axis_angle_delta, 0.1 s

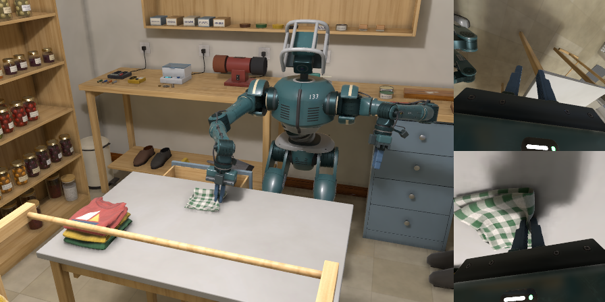R 652 -213 816, 14 -11 -98, -6 99 -11, 8. L 409 350 923, 26 -8 -96, 95 19 24, 29. Base. Camera 1990 285 1661, -86 -30 -41, -32 95 -2

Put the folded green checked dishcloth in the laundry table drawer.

right position: 0.0 -0.5 0.0; rotation: -0.88 -0.38 -0.28 0.1; gripper: 0.6
left position: 0.0 0.0 0.0
